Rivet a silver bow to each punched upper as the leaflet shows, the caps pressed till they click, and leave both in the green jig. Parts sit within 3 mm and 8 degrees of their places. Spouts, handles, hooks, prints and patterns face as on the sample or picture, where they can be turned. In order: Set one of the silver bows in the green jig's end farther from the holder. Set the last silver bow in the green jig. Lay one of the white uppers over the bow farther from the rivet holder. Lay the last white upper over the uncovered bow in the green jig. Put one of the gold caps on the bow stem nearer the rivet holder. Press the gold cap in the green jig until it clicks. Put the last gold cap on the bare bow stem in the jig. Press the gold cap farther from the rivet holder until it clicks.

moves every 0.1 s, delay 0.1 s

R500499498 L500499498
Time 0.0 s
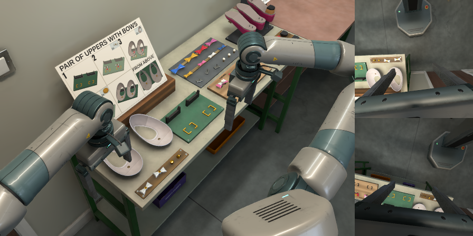C549 R551707431500600500443500418128e634651420 L455701370500600500443500418128e417639294

B503497499
B509488495
B517476491
B525465487
L502501505 B531456484
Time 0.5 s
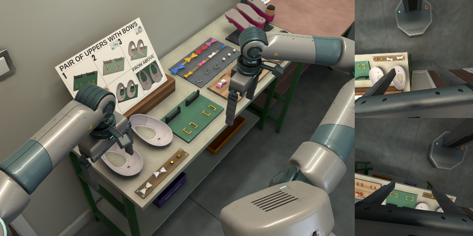C549 R553706438500600500441500419128e636651425 L456701379500600500441500419128e417639302

B534452482
R502499500 B534452482
B532455483
B528461485
B522470489
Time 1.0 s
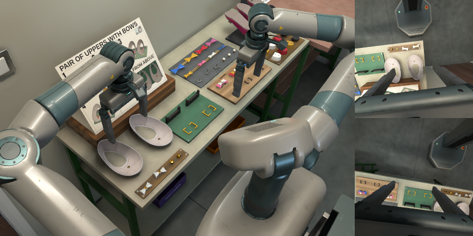C549 R565707472500600499436500423128e647650453 L464701420500600499436499424128e420639346

B514481493
hold
hold
B500500500
Re498511506
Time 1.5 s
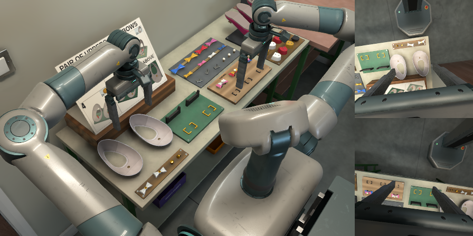C549 R567706476500600500435500424128e649650458 L466701425500600500435500424128e420639354

Re497525512
Re495535516
Re493541518
Re491539517
Re490537516
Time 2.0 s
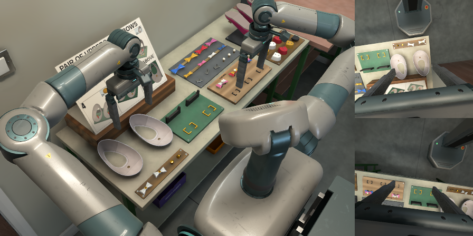C549 R567707478500600500435500424128e647663464 L466701427500600500435500424128e421639355

Re490532514
Re491525511
Re492518509
Re494513506
hold
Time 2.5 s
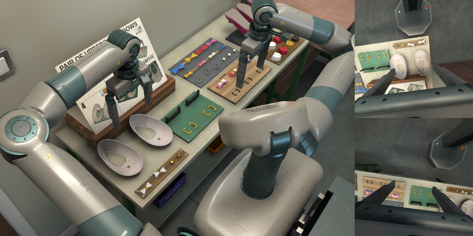C549 R567707478500600500435500424128e644673468 L466701427500600500435500424128e421639355

Re497507504
hold
Re497505504
hold
Re498504503
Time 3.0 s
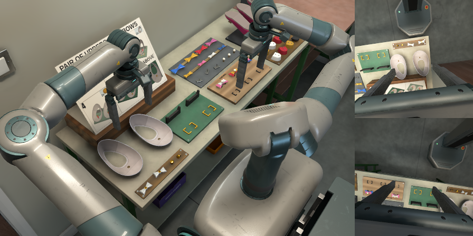C549 R567707478500600500435500424128e644674469 L466701426500600500435500424128e421639354

hold
hold
hold
Re498503503
hold
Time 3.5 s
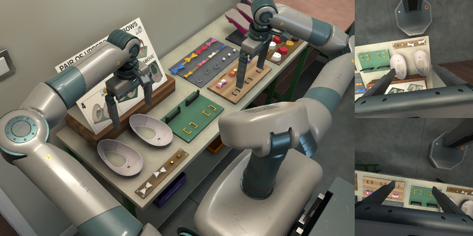C549 R567707478500600500435500424128e644675469 L466701426500600500435500424128e421639354

hold
hold
hold
Re499503501
hold
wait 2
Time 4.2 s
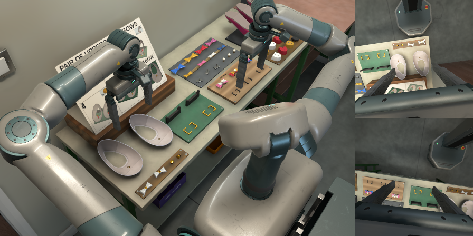C549 R567707478500600500435500424128e643675469 L466701426500600500435500424128e421639354

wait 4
R495502494500502500460e495503504 L497499493
R489505489500505500460e490507508 L493499485
R478510480500510500460 L485499471
R467515471500515500460e477494516 L477500459e487501482
R458519464500519500460e472483518 L472500448e472503454
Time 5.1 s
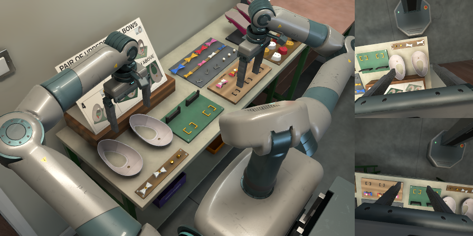C549 R564709475500600500431500428083e640678472 L464701423500600500435500424128e418639351

R451522457500523500474 L469499442e470504445
R441528446500529500500 L468498439e471505440
R431533436500534500500 L468498439e474506440
R423536430500539499500 L467499440e477508440
R421538427501541498500 L467500440e480509438
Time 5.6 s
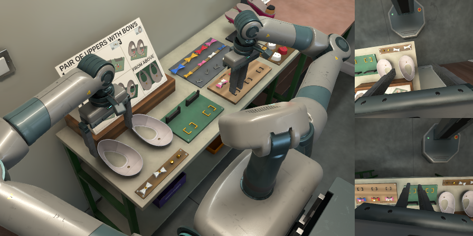C549 R550716465499600499419498442026e626677480 L449701396500600501435500424128e403641321

R426537429501540498500 L467500439e483511436
R435533436501535499500 L467500438e487512435
R445528446500528500500 L467499438e491514434
R451524455499524501500 L469499440e494516434
R452524457499523501500 L469499440e498517434
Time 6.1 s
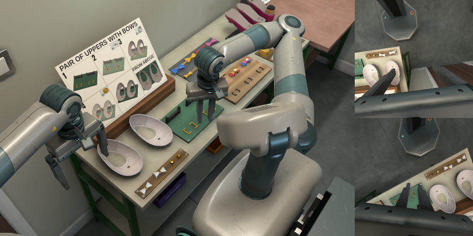C549 R521730439501600501401501487026e584668491 L434701371500600500435500424128e397646292

R451524458499522501500 L468499441e501519434
R451524457500522501500e417515492 L469499443e505517438
R451524457500522501500 L472499448
R452523457500523501500 L479499460
R452523458499523501500 L486499472
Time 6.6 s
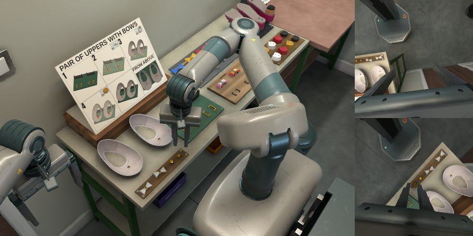C549 R500740421501600501402501521026e547673487 L421701346500600500435501424128e399654265

R453524459499523501500 L494499486
R454524460500522501500
R457522463500521501500 L501499499
R462519468500519501500e455513474
R474520477500513501500
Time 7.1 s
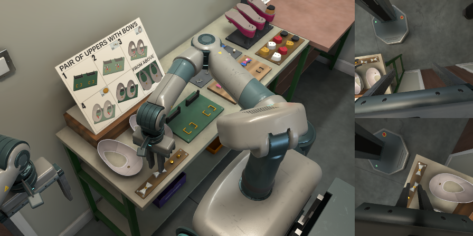C549 R479750404502600500414501552026e520680475 L418701341500600500435500424128e400655261

R485522486500507501500
R494521494
R498518499
R501511500
R501505500
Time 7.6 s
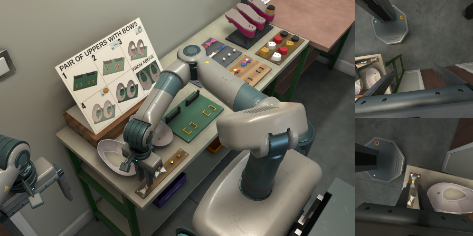C549 R473759399501600500420501559026e515685472 L418701341500600500435500424128e400655261

R501501499
hold
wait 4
R502499500 L502498500
R503498501 L503498500
hold
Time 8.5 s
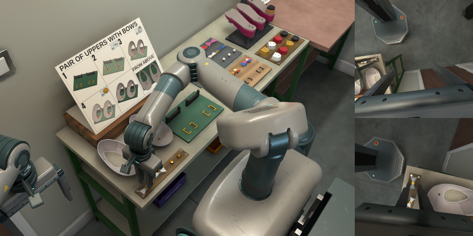C549 R473760399501600500419501559026e516686472 L418701341500600500435500424128e400655261

hold
hold
hold
R501502497
R501505495500500501500
R500507493
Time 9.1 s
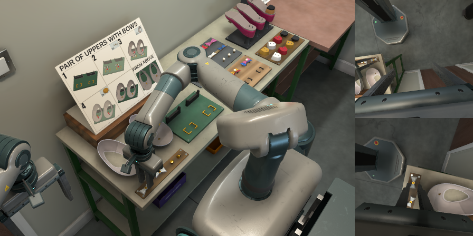C549 R474761398501600500420501559026e515687472 L418701341500600500435500424128e400655261

R500506494
R500504496
R501502498
hold
hold
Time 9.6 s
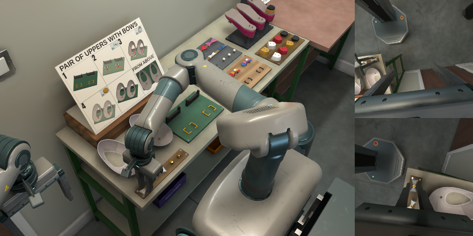C549 R473763397500600500419500559026e514688471 L418701341500600500435500424128e400655261

hold
R501501499500499501496
R500504499
R500506499
R500507500
hold
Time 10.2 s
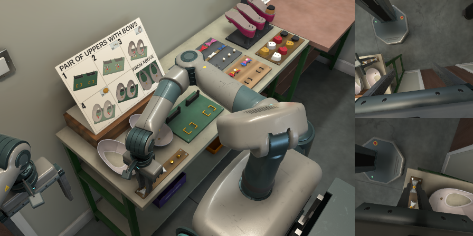C549 R473764396499600500419500559022e514689471 L418701341500600500435500424128e400655261

R502502500
hold
R502500500500500500478
hold
hold
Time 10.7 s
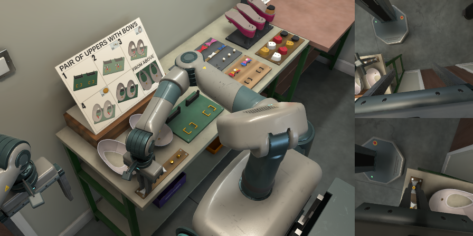C549 R473765396499600500419500559014e514690471 L418701341500600500435500424128e400655261

hold
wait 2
R501493500
R501485500
R501472500
R503464502
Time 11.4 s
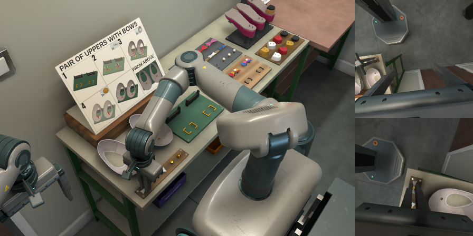C549 R473764396500600500419500558010e514689471 L418701341500600500435500424128e400655261

R508467510
R515477520500501500500
R524489534e538490525
R531495545500501500500e552493531
R536499553500502500500
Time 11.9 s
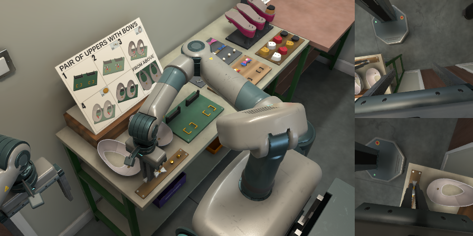C549 R478752404499600500419499559010e525681478 L418701341500600500435500424128e400655261

R539500555
R540500556
R540500556500501499500
R539500556501502499500e575498518
R539500556e575497513
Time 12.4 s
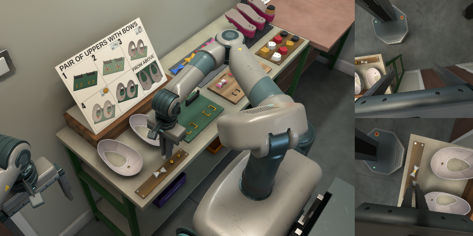C549 R493752426499600499420500561010e551681489 L418701341500600500435500424128e400655261

R539500556e574497508
R539500556500501500500e575499503
R539500557500502500500
R539500557
R540500556501502499500
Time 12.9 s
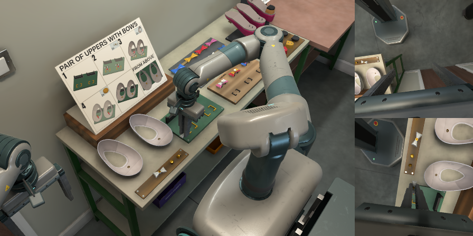C549 R511753453499600499422500563010e591680491 L418701341500600500435500424128e400655261

R540500556
R539500556501502500500
R538500555
R535499551
R531500544501501500500
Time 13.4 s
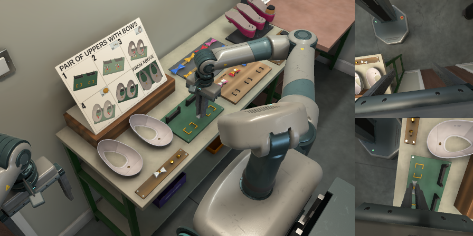C549 R528753478499600499423500564010e615681485 L418701341500600500435500424128e400655261

R523507531
R514514519501501499500
R507517509e502501500
R502516503
R500510500
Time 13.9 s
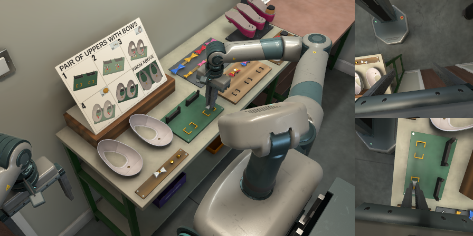C549 R536757489500600500424500565010e621682483 L418701341500600500435500424128e400655261

R500506498
R501502499
hold
hold
hold
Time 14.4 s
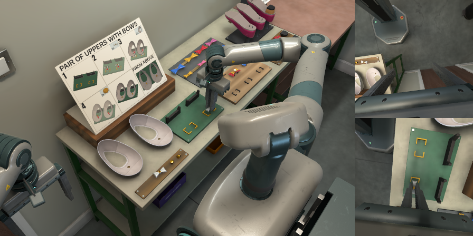C549 R536760489500600500424500565010e620682483 L418701341500600500435500424128e400655261

hold
hold
R500498498
R499498498
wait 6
R500503498
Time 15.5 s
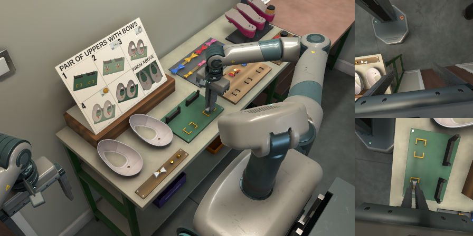C549 R535760489500600500424500565010e620682483 L418701341500600500435500424128e400655261

R499507498
R499510498
R499509499
R500506499
hold
